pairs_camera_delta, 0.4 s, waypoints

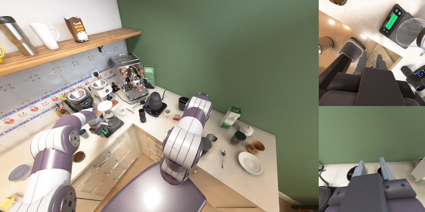R 344 -84 840, 41 -37 83, 90 32 -30, 46. L -389 191 747, -4 65 76, 28 -72 63, 30. Base. Head -40 46. Camera 849, 0 -69 -72

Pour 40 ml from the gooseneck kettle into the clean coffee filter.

R: position x=-119 y=-13 z=+49 rotation rx=+4.9 ry=-12.2 rz=-11.6 | L: position x=+0 y=+0 z=+0
